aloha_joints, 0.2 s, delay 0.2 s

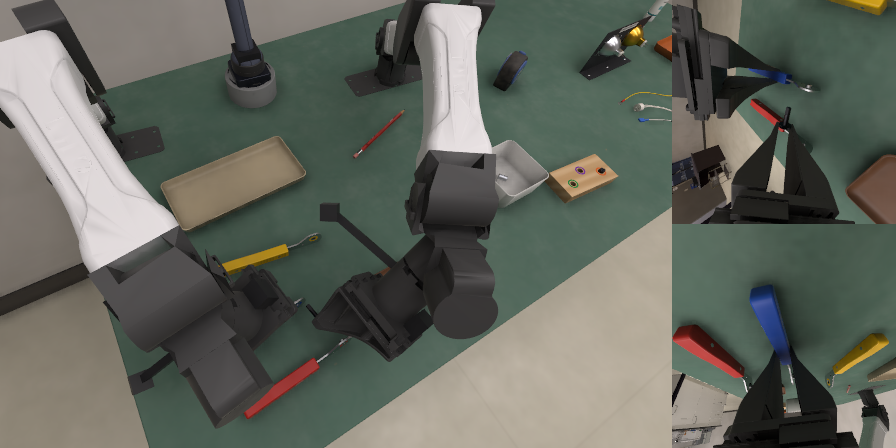R joints 13 44 67 70 63 -91, 491 -160 867, -12 44 -89, -97 -24 1, 15. L joints 27 58 47 44 56 50, 518 -67 908, 14 -69 -71, -17 69 -71, 15. Camera 638 -135 1390, -44 26 -86, 42 91 6
[0.466, 1.012, 0.815, 0.767, 0.980, 0.864, 0.19, 0.229, 0.771, 1.166, 1.218, 1.099, -1.588, 0.20]

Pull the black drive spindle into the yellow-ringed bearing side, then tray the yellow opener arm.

[0.466, 0.996, 0.860, 0.772, 0.978, 0.856, 0.06, 0.229, 0.772, 1.166, 1.224, 1.099, -1.588, 0.47]
